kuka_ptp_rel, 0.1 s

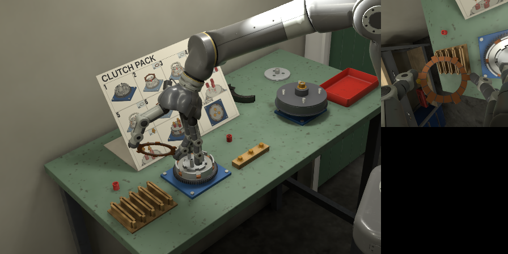R joints -24 15 -17 101 25 53 101, 655 205 166, 35 44 -83, -53 -64 -56, 108, tips 0 -67 176, 30 113 166, 0 64 178, -30 113 166. Torso joints 622. Base. Camera 56 1055 897, 42 -72 -55, -88 -46 -7

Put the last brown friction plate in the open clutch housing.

PTP_REL {A1 1.13, A2 -1.85, A3 0.74, A4 2.71, A5 0.49, A6 -2.84, A7 -7.94}
GRIP(92.7)
